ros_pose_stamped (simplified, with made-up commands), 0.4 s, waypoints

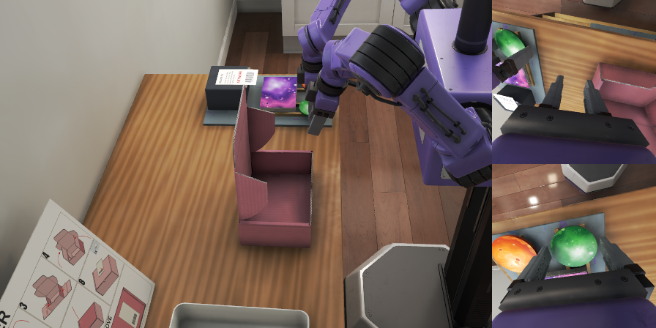R 363 -221 33, -1 0 -100, 2 100 0, 94. L 361 -32 121, 26 -14 -96, 6 99 -13, 41. Base. Camera 365 1026 980, 12 -72 -68, -99 -10 -7
right_pose: {position: {x: 0.3629, y: -0.2214, z: 0.0326}, orientation: {x: -0.009, y: -1.000, z: -0.001, w: 0.003}}
right_gripper: {position: 0.0936}
left_pose: {position: {x: 0.3608, y: -0.0318, z: 0.1210}, orientation: {x: 0.019, y: 0.989, z: -0.068, w: 0.133}}
left_gripper: {position: 0.0405}
base: {forward: 0.0000, left: 0.0000, turn_left: 0.000}

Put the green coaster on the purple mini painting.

right_pose: {position: {x: 0.3627, y: -0.2214, z: 0.0331}, orientation: {x: -0.009, y: -1.000, z: -0.001, w: 0.003}}
right_gripper: {position: 0.0536}
